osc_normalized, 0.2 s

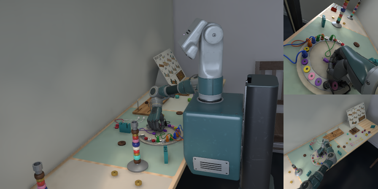R 375 -509 4, -29 5 -96, 16 99 0, 0, tips 18 38 107, 20 51 109, 7 44 74, -10 41 66, -21 39 59. Base. Camera -61 842 699, 35 -88 -32, -93 -35 -6

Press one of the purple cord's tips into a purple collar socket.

[0.001, 0.001, 0.003, 0.000, 0.000, 0.000, 0.99, 0.015, 0.074, -0.054, 0.017, -0.068, -0.059, 0.000, 0.000, -0.017, 0.000, 0.000, -0.018, -0.003, 0.006, -0.012, 0.000, 0.000, 0.000]
